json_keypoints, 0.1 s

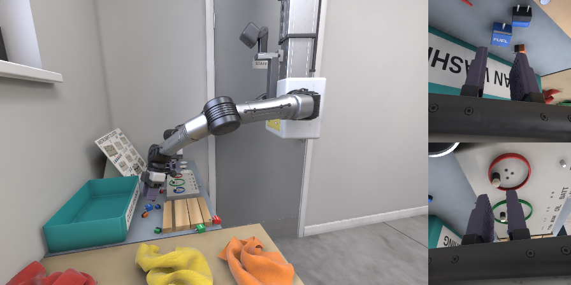R 616 25 931, -3 17 -98, -98 -20 -1, 19. L 670 291 912, 26 23 -94, -64 76 1, 30. Base. Camera 412 1014 1292, -1 -98 -22, -100 1 -1
{"right": {"points": [619.4, 4.4, 1048.7, 635.4, 28.8, 930.7, 597.3, 21.1, 930.3]}, "left": {"points": [638.3, 263.3, 1024.2, 653.5, 309.7, 911.8, 685.7, 271.5, 911.5]}, "base": [0.0, 0.0, 0.000]}

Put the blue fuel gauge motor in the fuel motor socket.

{"right": {"points": [619.3, 4.4, 1048.6, 635.3, 28.9, 930.6, 597.2, 21.1, 930.2]}, "left": {"points": [640.5, 265.6, 1021.2, 655.6, 312.0, 908.7, 687.9, 273.8, 908.4]}, "base": [0.0, 0.1, 0.000]}
